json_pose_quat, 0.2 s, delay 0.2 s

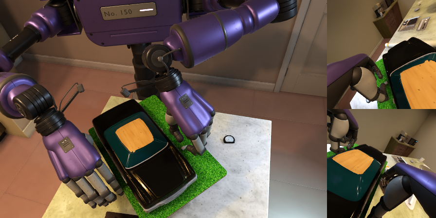R 868 -84 143, -10 14 -98, 84 54 -1, 168, tips 27 -19 216, 37 183 218, 7 183 219, -22 184 213, -49 181 180. L 797 214 168, -4 -3 -100, -75 -66 5, 9, tips 29 -57 195, 31 -108 198, 10 -76 130, -17 -70 115, -37 -68 104. Camera 1324 197 971, -66 -6 -75, 2 100 -9
{"right": {"position": [0.868, -0.084, 0.143], "rotation": [0.079, -0.480, -0.873, -0.038], "gripper": 0.168, "thumb": [0.027, -0.019, 0.216], "index": [0.037, 0.183, 0.218], "middle": [0.007, 0.183, 0.219], "ring": [-0.022, 0.184, 0.213], "little": [-0.049, 0.181, 0.180]}, "left": {"position": [0.797, 0.214, 0.168], "rotation": [0.023, 0.910, -0.414, -0.013], "gripper": 0.009, "thumb": [0.029, -0.057, 0.195], "index": [0.031, -0.108, 0.198], "middle": [0.010, -0.076, 0.130], "ring": [-0.017, -0.070, 0.115], "little": [-0.037, -0.068, 0.104]}}

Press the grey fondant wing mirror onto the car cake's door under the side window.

{"right": {"thumb": [0.027, -0.019, 0.217], "index": [0.037, 0.182, 0.218]}, "left": {"position": [0.800, 0.211, 0.154], "rotation": [0.023, 0.910, -0.413, -0.011], "index": [0.032, -0.108, 0.198], "ring": [-0.017, -0.071, 0.115]}}
